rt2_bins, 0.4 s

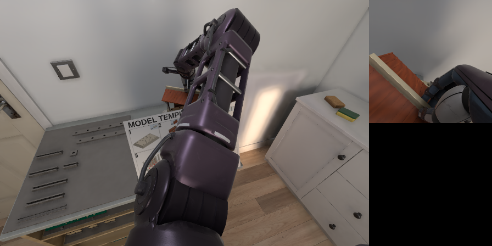R 104 -744 217, 0 0 -100, -14 -99 0, 5, tips 13 31 105, 20 48 106, 5 48 106, -8 34 51, -18 34 46. Base. Head -85 44. Camera 55 -87 627, 7 -72 -69, -100 -9 0

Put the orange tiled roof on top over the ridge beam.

0 131 120 124 128 129 147 254 128 128 128 128 128 128 128 128 128 128 128 128 128 128 128 128 128 128 128 128
